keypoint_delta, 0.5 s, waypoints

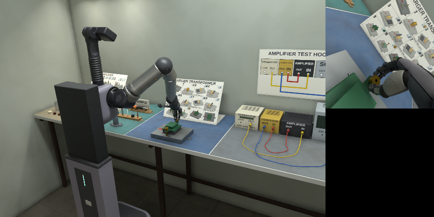R 47 682 1619, 0 100 0, 40 0 92, 20, tips 12 23 105, 20 55 106, 5 56 106, -8 34 55. Base. Camera 766, -2 35 94, 100 6 0

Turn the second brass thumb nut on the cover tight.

R500500500505500518496500483t502521492i498490496m499489495r500500496 B500500500
